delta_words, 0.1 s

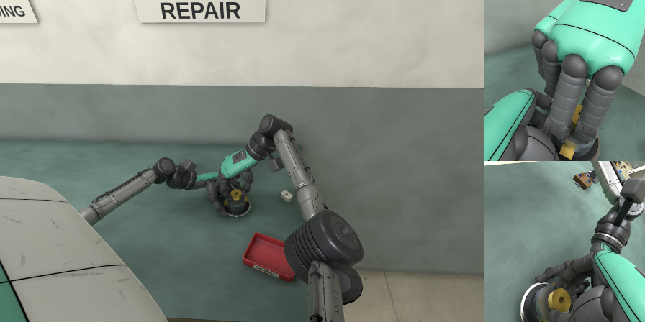R -29 624 576, 0 100 0, -99 0 -11, 23, tips 15 26 125, 24 65 126, 6 65 125, -9 40 59, -21 40 53. L -38 673 581, 57 71 -42, -59 0 -81, 47, tips 15 -6 125, 15 -91 126, 6 -45 63, -10 -43 56, -22 -42 51. Base. Camera 687, -1 66 75, 100 2 0

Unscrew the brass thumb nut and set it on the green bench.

R right 1 up 1 cw 5 open 1t500499500i500501500m500501500r500500502l500500501 L near 1 tipaway 0 close 15t500474497i502527499m500500501r500501500l500500500 B500500500
